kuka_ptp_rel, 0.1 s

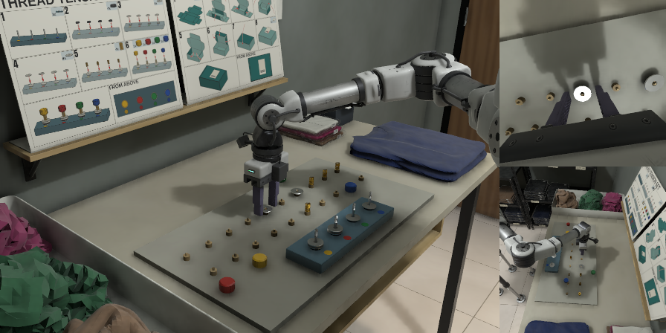R joints 40 92 -102 101 -91 78 -132, 743 85 34, 0 0 -100, 22 -97 0, 46. Torso joints 648. Base. Camera -42 793 597, 70 -59 -40, -64 -77 0

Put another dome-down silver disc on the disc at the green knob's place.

PTP_REL {A1 -0.08, A2 -0.04, A3 -0.04, A4 -0.05, A5 -0.03, A6 -0.03, A7 0.03}
GRIP(27.4)
